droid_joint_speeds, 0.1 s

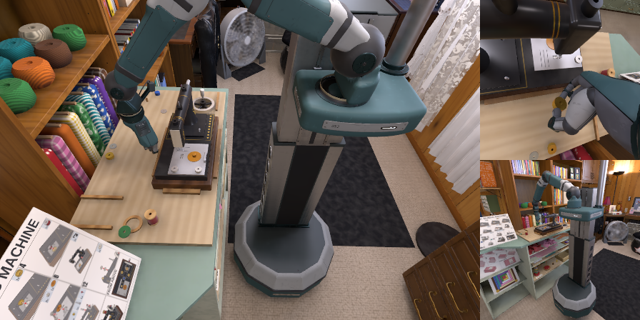R joints 89 57 83 41 -129, 49 -569 992, -47 -38 -80, 60 53 -60, 13, tips 17 27 107, 17 65 108, 6 45 62. Torso joints 838. Base. Camera 662 -268 1606, -66 1 -75, -1 100 2

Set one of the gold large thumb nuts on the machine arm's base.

[0.18, -0.07, 0.04, 0.25, -0.77, 1.00, 0.000, 0.000, 0.000, 0.000, 0.000, 0.000, 0.000, 0.000, 0.000, 0.000, 0.000, 0.000, 0.00]
